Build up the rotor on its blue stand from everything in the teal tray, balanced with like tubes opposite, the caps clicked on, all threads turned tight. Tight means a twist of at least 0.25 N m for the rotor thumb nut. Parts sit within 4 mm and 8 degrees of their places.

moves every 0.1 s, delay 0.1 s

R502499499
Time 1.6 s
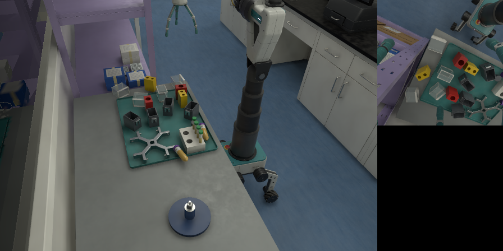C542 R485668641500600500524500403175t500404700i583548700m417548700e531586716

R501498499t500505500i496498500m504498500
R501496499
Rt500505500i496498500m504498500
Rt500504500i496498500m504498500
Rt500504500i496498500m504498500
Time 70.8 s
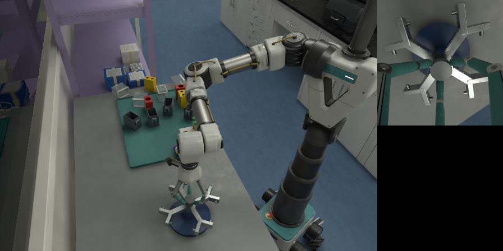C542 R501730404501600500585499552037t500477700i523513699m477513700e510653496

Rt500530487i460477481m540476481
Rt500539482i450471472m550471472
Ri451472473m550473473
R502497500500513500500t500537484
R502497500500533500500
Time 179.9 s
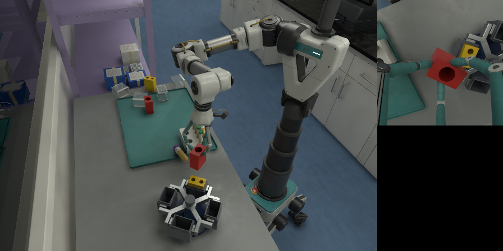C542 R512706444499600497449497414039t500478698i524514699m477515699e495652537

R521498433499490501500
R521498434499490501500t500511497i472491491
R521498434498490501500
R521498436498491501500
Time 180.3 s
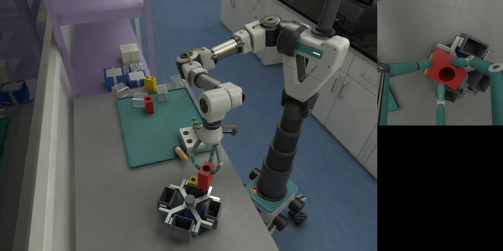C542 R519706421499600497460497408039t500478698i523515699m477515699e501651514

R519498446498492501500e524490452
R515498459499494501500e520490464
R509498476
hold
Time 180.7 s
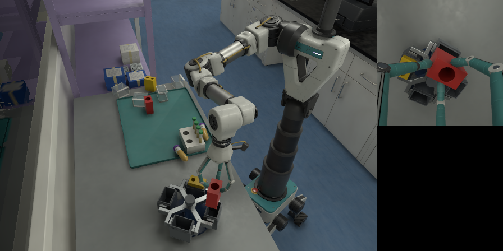C542 R524705402499600496468496405039t500478698i523515699m477515699e510648496

hold
hold
hold
hold
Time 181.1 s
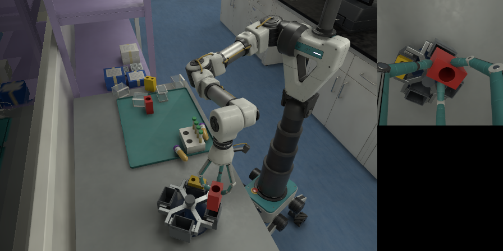C542 R525705401499600495469495405039t500478698i523515699m477515699e511648494

R502499501t500510498i472491491m527491492
R502499502
hold
Rm528491491
R502498500
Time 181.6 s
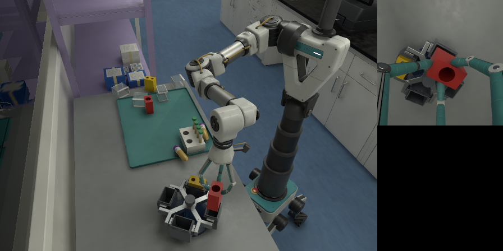C542 R525705401499600495469495405039t500478698i523515699m476516699e511648494

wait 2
R502511499501500500500
R501523498502500500500
R501532498503500500500
R501532498t500509498i471492491m528492491
R502538499
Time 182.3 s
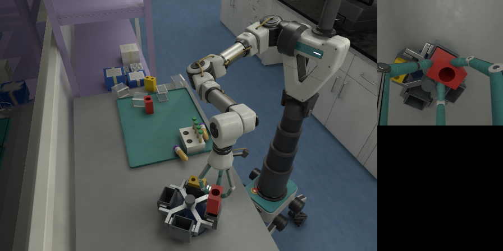C542 R525712401499600497469497405039t500478698i523515699m476516699e513651493

R502543500
R502542500
R501533500
R501520500
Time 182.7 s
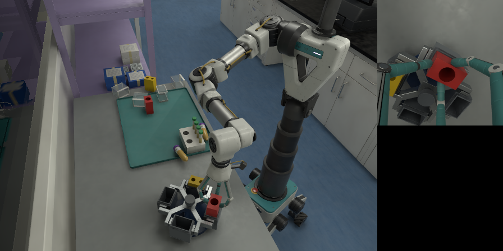C542 R525726401499600498469498405039t500478698i523516699m476516699e515657493

hold
R502501500
hold
hold
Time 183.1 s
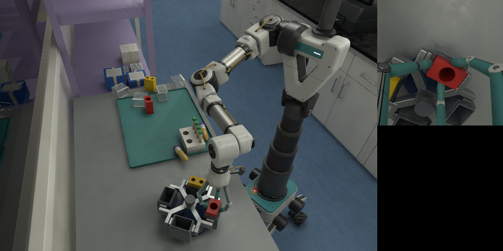C542 R525732401499600498469498405039t500478698i523516699m476516699e516660494

Rt500504499i485496496m515496496
Rt500499500i500500501m500500501
Ri501500500m499500500
Rt500498500i501501500m499501500
Rt500498500i501501499m499501499
Rt500497500i502501500m499501500
Rt500492500i505502500m495503500
Rt500492500m495502500
Rt500494501i502500500m497500500
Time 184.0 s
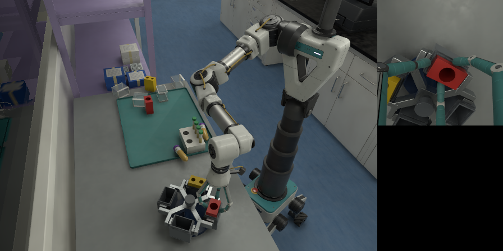C542 R525732401499600498469498405049t500473699i527517699m472518699e516660494

Ri500499500m501498500
R501491502e496493501
R499477505
R493470516500498500500t500496500i503501500m497501500
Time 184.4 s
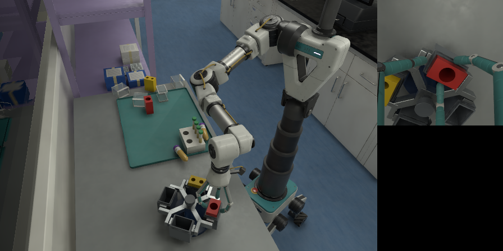C542 R525731401499600498469498405055t500467700i529518699m470517699e516660494

R485473533500496500500
R478483549500495500500
R474493558501494500500
R473499561501494500500
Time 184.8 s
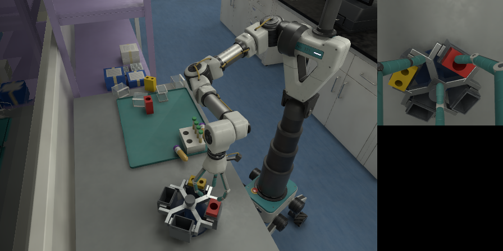C542 R520723410499600497472497404061t500463700i532518699m468518699e508656503

R473501561501494500500e477499559
R473502560501494500500e480497560
R473502560501494500500e483495560
R474503560501493500500
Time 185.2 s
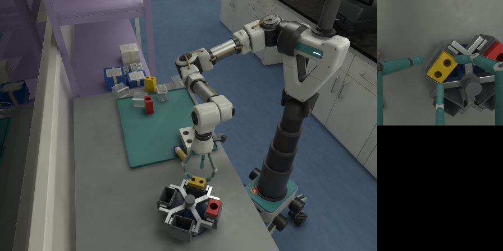C542 R510723431498600497479497402061t500463700i532518699m468518699e499657524

R473502560501493500500
R473502561501494499500
R473502561501494499500
R473502561501494500500
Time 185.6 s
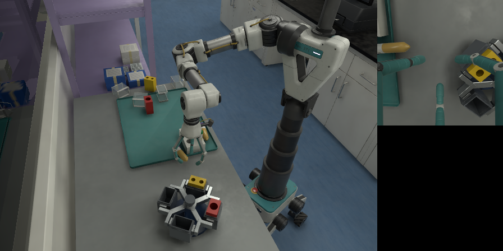C542 R500724452499600497487497401061t500463700i532518699m468518699e495655545

R473501560501494500500
R474502560501494500500
R474502560501494500500e508484556
R473502560501494500500
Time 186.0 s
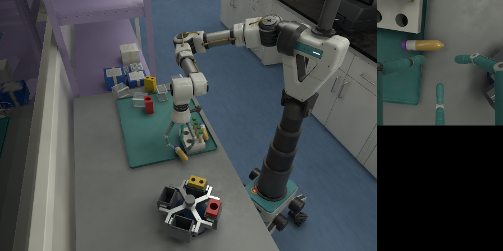C542 R490725473499600498494498400061t500463700i532518699m468518699e496652566

R473501560501494500500
R473502560501494500500
R473502560501494500500
R473502560501494500500
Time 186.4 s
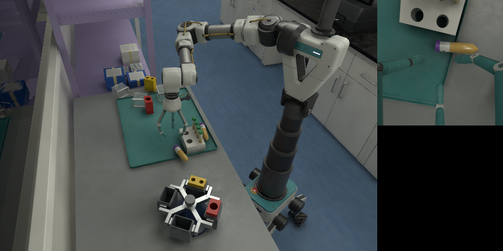C542 R480726494500600499502499400061t500463700i532518699m468518699e500646585

R473501561500494500500
R473501561500494500500
R473501561500494501500
R473502560501494501500
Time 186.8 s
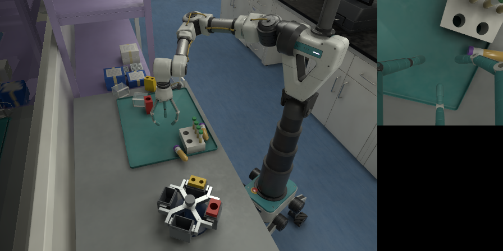C542 R470727516500600499509499400061t500463700i532518699m468518699e507640600

R473502560501493500500
R473501560501493500500
R473501561501494500500
R473501560501494501500
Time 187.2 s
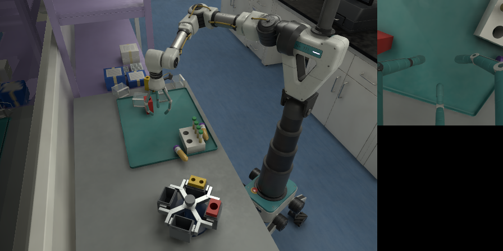C542 R460729537500600499517499402061t500463700i532518699m468518699e513635610

R473501560500494501500
R473502560500494500500
R473502560501494500500
R476501554501495500500
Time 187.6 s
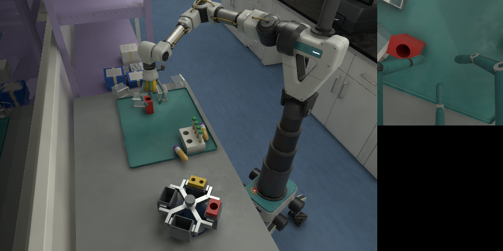C542 R450730558500600499525499403061t500463700i532518699m468518699e518631616

R482501544501496501500
R488499530500497501500
hold
R499498505
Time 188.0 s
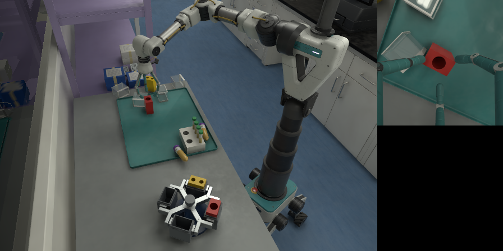C542 R442730574500600500530500405061t500463700i532518699m468518699e520629618

hold
hold
hold
R502510499501500500500
R502521499
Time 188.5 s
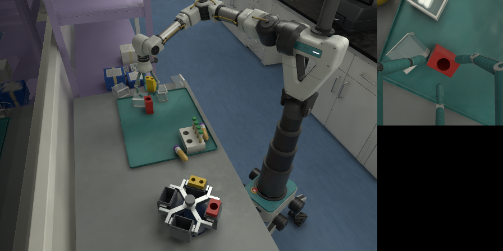C542 R441730576500600500530500405061t500463700i532518699m468518699e520629618

R502527499
R501524500
R502515500
hold
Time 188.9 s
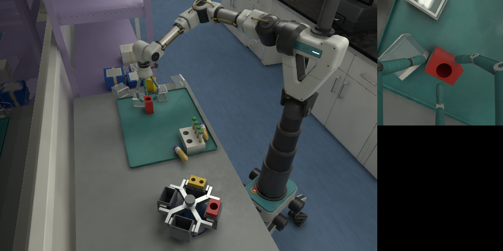C542 R441739575500600500531500405061t500463700i532518699m468518699e518631616

hold
Rt500503500i498499500m502499500
Rt500505500i496498500m504498500
Rt500505500
Rt500505500i496498500m504498500
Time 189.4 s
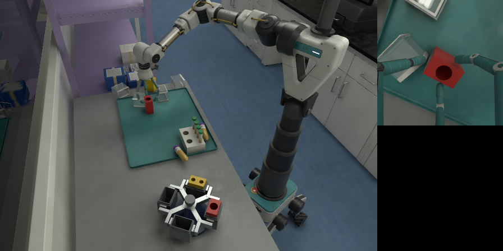C542 R442741575500600500531500405057t500465700i531518699m469517699e518632616

Rt500505500i496498500m504498500
Rt500505500i496498500m504498500
Rt500501500i496497500m504498500
Rt500499500i496497500m504498500
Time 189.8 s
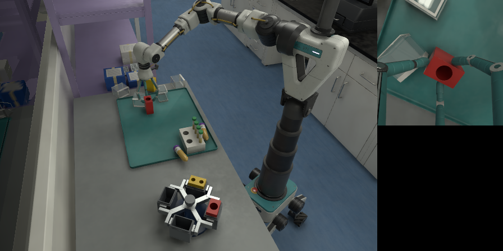C542 R441740575500600500531500405046t500471700i525515700m474515699e518632616

Rt500504499i496498499m504498499
Rt500513497i487493496m513493496
Rt500520494i478488492m522488492
Rt500520494i475486491m525486491
R502495500t500517495
R502482500
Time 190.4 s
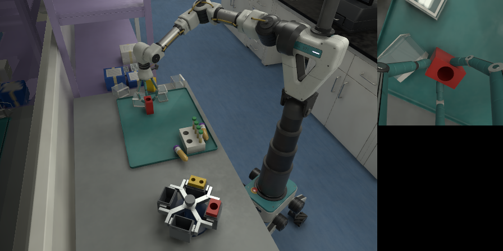C542 R441741575500600500531500405040t500476698i524513699m476514699e518632616

R502466499m525486492
R503449493i475487492m525487492
R506442484500501500500
R510451466500504500500
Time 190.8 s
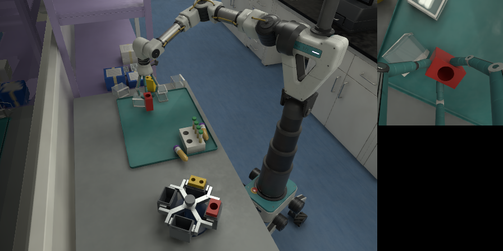C542 R442732575500600500530500405039t500476698i524513699m477513699e519629617

R514467450500506500500
R516481438500507500500
R517489434499508500500
R517492433499508500500i474488491m525488491e479514477
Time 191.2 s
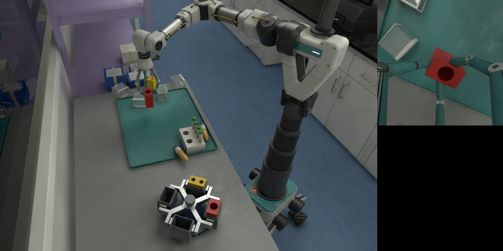C542 R445719560499600500525501403039t500476698i524513699m477514699e518629616

R518492433499508500500e479512475
R518492433499507500500
R518492433499507499500
R518493433499507499500
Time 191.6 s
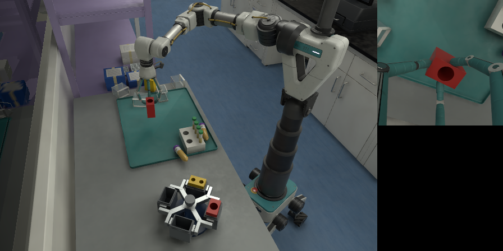C542 R451716537499600500516500401039t500476698i524514699m476514699e511634607

R518492433499507500500t500515496i474488491m526489491
R518493433499507500500
R518492434499508500500
R518492433498508500500
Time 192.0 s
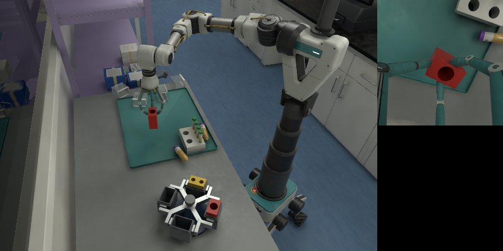C542 R457714514500600499507499400039t500476698i524514699m477514699e503639594

R517492433498508501500i473489491
R518492433499507501500e484509449
R518493433499507500500e486507447
R518492433499507500500e488506445
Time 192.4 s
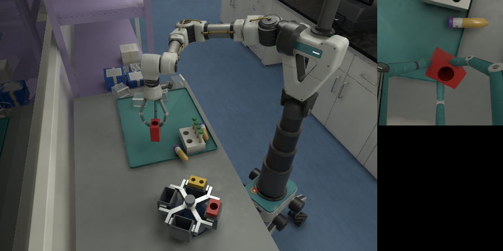C542 R462712490499600498498498400039t500476698i524514699m477514699e497644577

R518493434499507500500e491506444
R518492434499507501500i472490491m527489491
R518492434499508501500
R518492433499508501500i473490491m527490491
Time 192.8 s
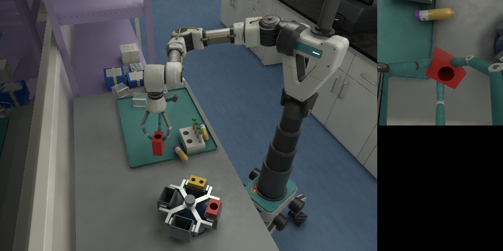C542 R468710467500600497489497401039t500476698i523514699m477514699e493646557

R518493433499508500500i474490491m526491491
R518493433499507500500
R518492434498507501500
R518492434498507501500t500513497i472489491m528489491e513495439
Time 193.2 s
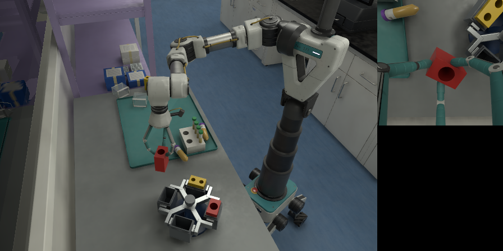C542 R474709444499600497480497402039t500477698i523515699m477515699e494647535

R518492437498507501500e515491440
R515493446499506501500
R512494459499505501500i473490491m527490491
R508496476
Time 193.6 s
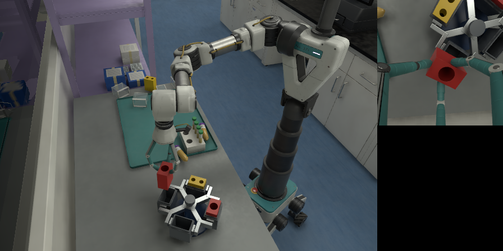C542 R480706421499600496472496404039t500477698i523515699m477515699e500644514

hold
R502498498
hold
hold
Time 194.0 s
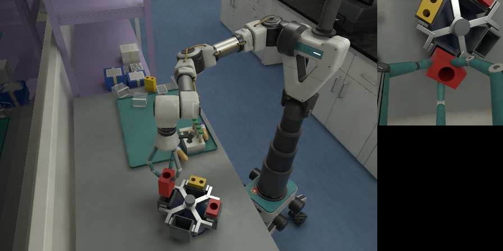C542 R481706415498600495469495405040t500477698i523515699m477516699e502644508

R501510499501500499500
R501522498502501499500
R501531498
R501532499
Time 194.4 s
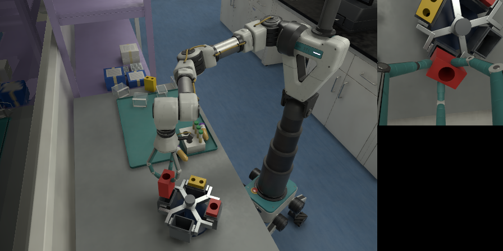C542 R481709415499600496469496405040t500477698i523515699m477516699e503645507

R502536500t500511497i472491491
R502542501
R502541500
R501533500
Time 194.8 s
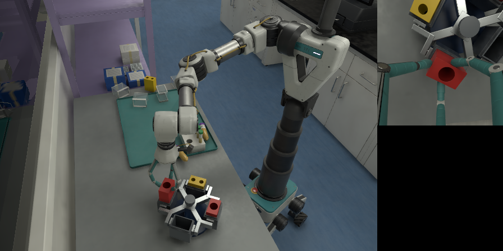C542 R481722415499600497468497405040t500477698i523516699m476516699e505651506

R501518500500500500500m528491491
R502507500
hold
R502499500
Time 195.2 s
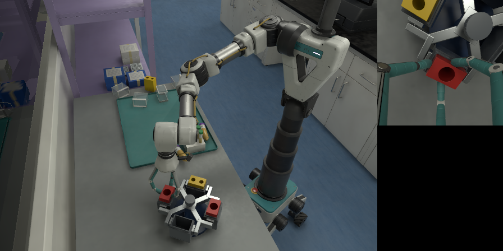C542 R481731415500600498468498405040t500477698i523516699m477516699e506656506

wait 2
Rt500508498i479493494m521493494
Rt500503499i493498498m507498498
Rt500499500i501500500m499500500
Rt500499500i501500500m499500500
Rt500498500i501501500m499501500
Rt500498500i501501500m499501500
Rt500493500i504502500m496502500
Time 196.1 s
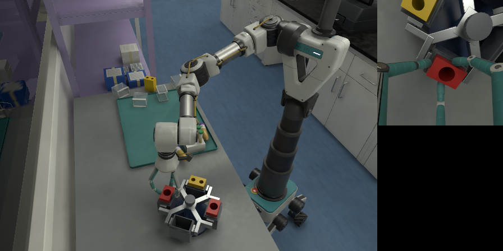C542 R481731415500600497468497405045t500475698i526517699m474517699e506656506

Rt500493501m496502500
Rt500494501i503500500m497500500
Rt500497501i501499500m499499500
R502497501
R501485503t500499500e496491503
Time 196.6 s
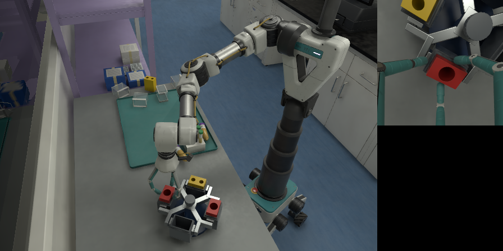C542 R481731415500600497468497405055t500467699i530517699m470518699e506656506

R500472510t500496500i502501500m498501500
R496469527500505500500
R493477546500510500500i502501500
R490489560500514499500
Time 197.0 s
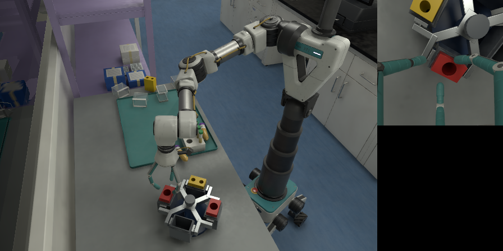C542 R480725418499600497467497406059t500464699i531518699m469518699e503652510

R489496565501514499500
R489500566501514499500e486502562
R490502566501514499500
R490502566501514500500
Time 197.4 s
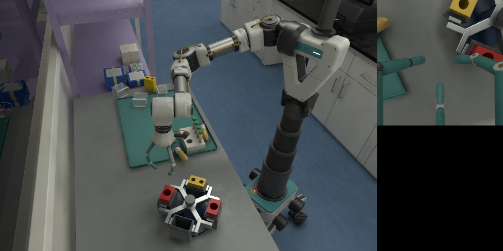C542 R476722439499600497452497412060t500463699i532518699m469519699e497654531

R490502566501514499500
R490501565501514499500
R490501565500514499500
R490502565500514500500
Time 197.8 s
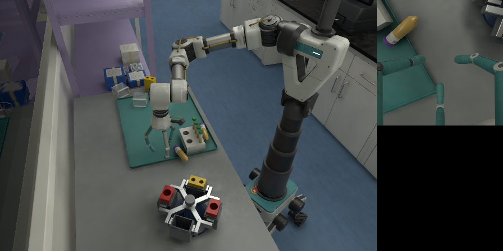C542 R472723463499600498438498422060t500463699i532518699m469519699e495654553

R489502566501514500500e508489558
R489502566501514500500
R489501566501514499500
R490502566500514499500
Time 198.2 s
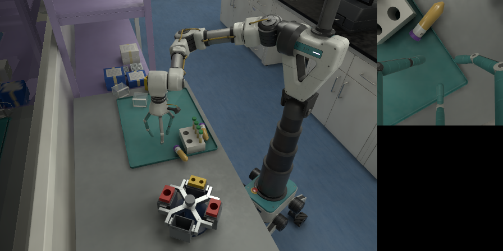C542 R467725485499600498426498433060t500463699i532518699m469519699e497651574

R490502566500514499500
R489501565500514500500
R489501565501514500500
R490501565501514500500
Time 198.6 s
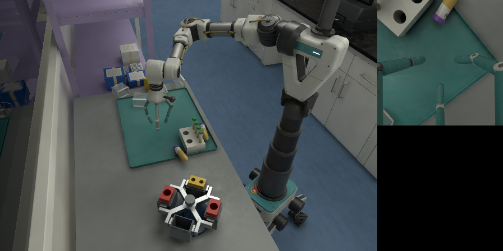C542 R463726509499600498415498447060t500463699i532518699m469519699e503645593

R489501566501514500500
R489502566500514500500
R489502566500514500500
R489502566500514500500
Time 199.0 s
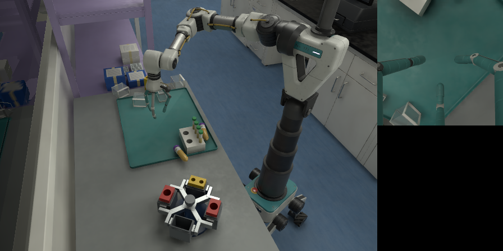C542 R459727531499600499407499462060t500463699i532518699m469519699e511638607

R490501566501514500500
R490501565501514500500
R490501566501514500500
R489501565500514500500
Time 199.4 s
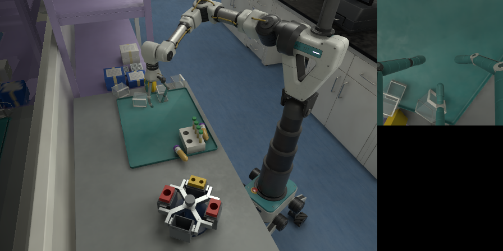C542 R454728555499600499402499478060t500463699i532518699m469519699e519629617

R489501566500514500500
R489502566500514500500
R490502566500514500500e512493510
R489501566501514500500
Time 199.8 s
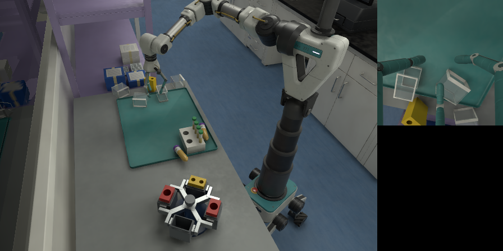C542 R450729578499600499400499495060t500463699i532518699m469519699e525623622

R489501566501514500500
R490501565501514500500
R490501565500515500500
R490501565500514500500
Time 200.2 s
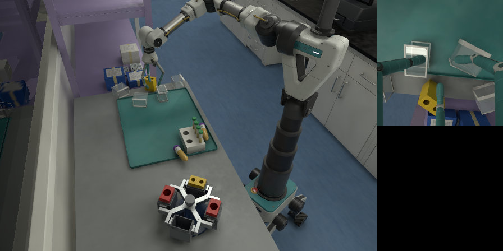C542 R445730601500600500401500512060t500463699i532518699m469519699e528621625

R490501563501514500500
R492501553501511500500
R494500540501509500500
R498499523
